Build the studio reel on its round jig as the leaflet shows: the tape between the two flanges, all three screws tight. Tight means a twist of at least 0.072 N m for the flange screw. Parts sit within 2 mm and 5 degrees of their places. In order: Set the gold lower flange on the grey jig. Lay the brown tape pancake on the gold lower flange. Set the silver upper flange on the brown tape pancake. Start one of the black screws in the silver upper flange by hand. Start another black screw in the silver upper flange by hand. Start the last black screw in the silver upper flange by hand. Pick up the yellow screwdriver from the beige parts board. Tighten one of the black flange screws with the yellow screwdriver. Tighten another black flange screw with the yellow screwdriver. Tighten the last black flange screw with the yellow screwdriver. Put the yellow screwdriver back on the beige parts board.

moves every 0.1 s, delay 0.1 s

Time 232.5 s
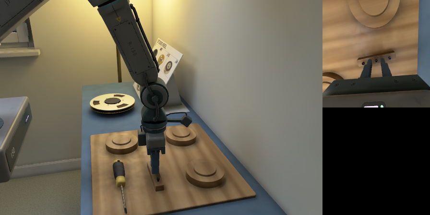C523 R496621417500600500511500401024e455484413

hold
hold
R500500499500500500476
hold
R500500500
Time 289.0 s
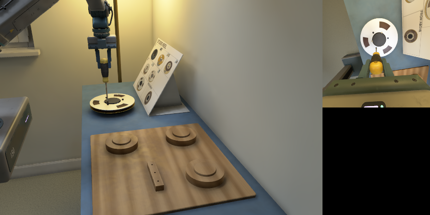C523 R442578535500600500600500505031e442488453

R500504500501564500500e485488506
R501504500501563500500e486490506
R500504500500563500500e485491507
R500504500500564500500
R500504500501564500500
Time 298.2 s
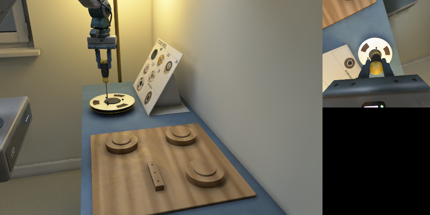C523 R442578535500600500400500504031e414474465

R500497500500461500500
R500499500500447500500
R501500500500440500500e518505492
R500500500500438500500
R500500500500438500500
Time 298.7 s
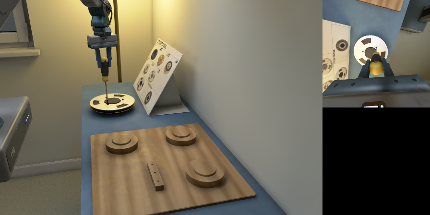C523 R442577535500600500421500439031e419475462

R500500500500437500500
R500500500500437500500e519507493
R500499500500437500500
R499500500500437500500
R499500500499437499500e518509493
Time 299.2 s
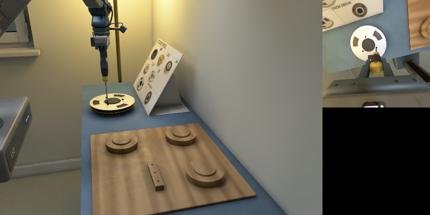C523 R442577535500600500518500402031e428478458

R499500500499437499500
R500500500500437500500
R500500500500437500500
R499499499500437500500e518512493
R499500499499437500500
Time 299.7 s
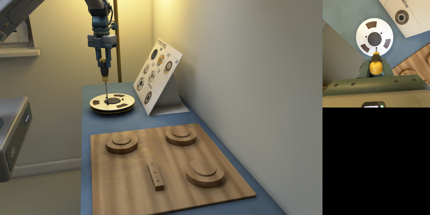C523 R442577535500600500598500482031e438484454

R500500499499437500500
R500500500500437500500
R500499499500437500500e517515494
R500500499500437500500
R500500499500437500500
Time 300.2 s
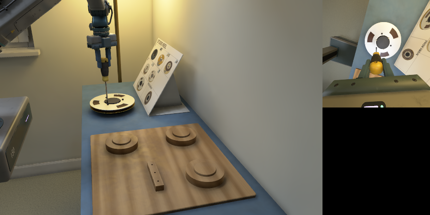C523 R441577535500600500569500573031e444489452

R500500500500437500500e514517496
R500500500500437500500
R501500499500437500500
R500500499500437500500e511516497
R499499500500437500500
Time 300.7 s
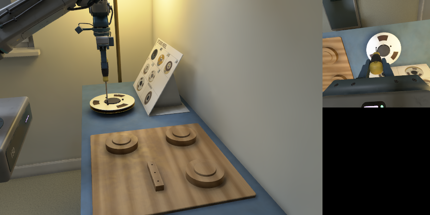C523 R442577535500600500467500594031e451497450

R500500500500437500500e511519499
R501500500500439500500e512522499
R500500499500449500500
R500500500500462500500
R500499500500479500500e503506500
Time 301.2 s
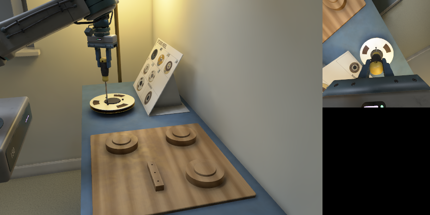C523 R442577535500600500402500519031e457507449

R500500500
hold
hold
hold
hold
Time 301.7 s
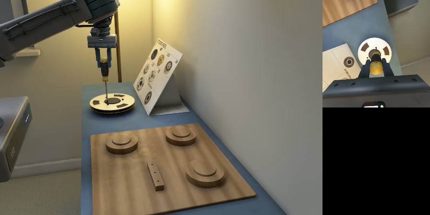C523 R442577535499600500400499501031e457508449

R500502500
R500504500
R500505500500501500500
R500505499500505500500
R500504499500514500500
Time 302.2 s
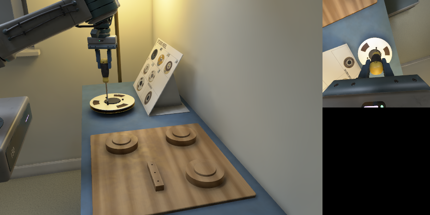C523 R442578535500600500400500502031e457509449

R500504500500526500500
R500504500500541501500e497495501
R500504500500552500500e496493500
R500503500500558500500
R499503500500559500500
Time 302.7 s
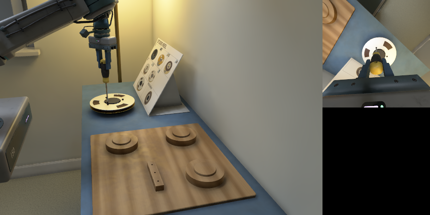C523 R442579535500600500420500560031e456506450

R499503500500559500500
R499503500500559500500e492487502
R500503500501560500500
R500503500501560500500
R500503500501559500500e489486503
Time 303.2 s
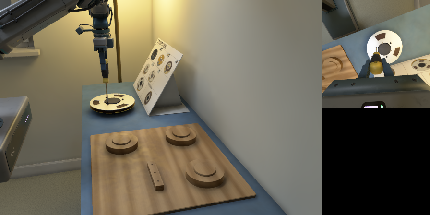C523 R442579535500600500510500600031e451498451

R499503501500559500500
R500503501500560501500
R500503501501560500500e487487505
R500503501501559500500
R500503501500559500500
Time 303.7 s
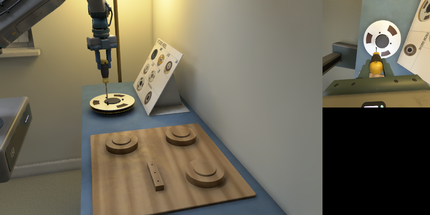C523 R441579535501600500590499544031e445490452

R501503501500560501500
R500503500501560500500e486489506
R500503500501559500500
R500503500501559500500
R501503501500560501500
